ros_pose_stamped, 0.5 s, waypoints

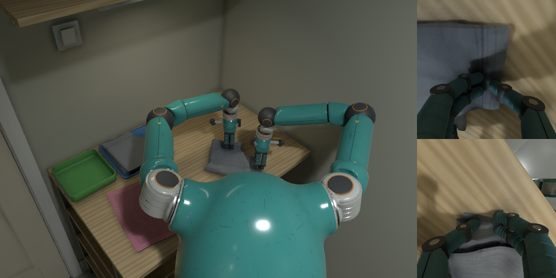R 470 -95 820, 0 3 -100, -100 -1 0, 20, tips 0 -19 145, 12 18 147, -12 18 147. L 572 8 823, -1 -8 -100, 99 -16 0, 7, tips 0 12 145, 12 -13 147, -12 -12 146. Base. Camera -494 146 1820, 74 -3 -67, 0 -100 4
right_pose: {position: {x: 0.4695, y: -0.0949, z: 0.8196}, orientation: {x: -0.711, y: 0.703, z: 0.010, w: 0.011}}
right_gripper: {position: 0.0198}
right_thumb: {thumb_x: 0.0000, thumb_y: -0.0192, thumb_z: 0.1455}
right_index: {index_x: 0.0115, index_y: 0.0177, index_z: 0.1465}
right_middle: {middle_x: -0.0115, middle_y: 0.0178, middle_z: 0.1468}
left_pose: {position: {x: 0.5716, y: 0.0084, z: 0.8230}, orientation: {x: 0.762, y: 0.646, z: -0.031, w: 0.029}}
left_gripper: {position: 0.0071}
left_thumb: {thumb_x: 0.0000, thumb_y: 0.0119, thumb_z: 0.1449}
left_index: {index_x: 0.0115, index_y: -0.0129, index_z: 0.1473}
left_middle: {middle_x: -0.0115, middle_y: -0.0117, middle_z: 0.1463}
base: {forward: 0.0000, left: 0.0000, turn_left: 0.000}

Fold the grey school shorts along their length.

right_pose: {position: {x: 0.4697, y: -0.0950, z: 0.8171}, orientation: {x: -0.709, y: 0.705, z: 0.010, w: 0.013}}
right_gripper: {position: 0.0218}
right_thumb: {thumb_x: 0.0000, thumb_y: -0.0208, thumb_z: 0.1465}
right_index: {index_x: 0.0115, index_y: 0.0181, index_z: 0.1467}
right_middle: {middle_x: -0.0115, middle_y: 0.0183, middle_z: 0.1468}
left_pose: {position: {x: 0.5802, y: 0.0075, z: 0.8208}, orientation: {x: 0.762, y: 0.646, z: -0.028, w: 0.032}}
left_gripper: {position: 0.0000}
left_thumb: {thumb_x: 0.0000, thumb_y: 0.0054, thumb_z: 0.1419}
left_index: {index_x: 0.0115, index_y: -0.0054, index_z: 0.1440}
left_middle: {middle_x: -0.0115, middle_y: -0.0065, middle_z: 0.1444}
base: {forward: 0.0001, left: 0.0000, turn_left: 0.000}
